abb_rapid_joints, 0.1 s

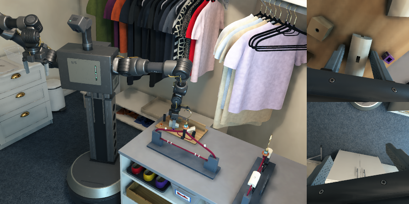R joints 143 32 -89 128 -83 53 -171, 336 -191 461, 0 0 -100, 0 100 0, 110. L joints 130 66 109 121 34 -11 0, 43 597 28, 0 -1 -100, 100 -2 0, 52. Torso joints 751. Base. Camera 1605 664 1111, -85 -12 -51, -17 98 4
T_ROB_R: MoveAbsJ [143.2,32.2,-89.0,127.5,-83.4,53.3,-170.9], vmax, fine, tool0;
T_ROB_R: g_MoveTo 110.0;
T_ROB_L: MoveAbsJ [129.6,66.4,108.7,121.4,33.5,-11.1,0.4], vmax, fine, tool0;
T_ROB_L: g_MoveTo 52.3;
Set_torso [751.0];
Set_base [0.0,0.0,0.0];

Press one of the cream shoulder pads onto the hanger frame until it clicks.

T_ROB_L: MoveAbsJ [129.5,66.2,109.2,121.9,32.9,-11.9,0.5], vmax, fine, tool0;
T_ROB_L: g_MoveTo 12.3;
Set_base [-0.2,0.0,0.0];
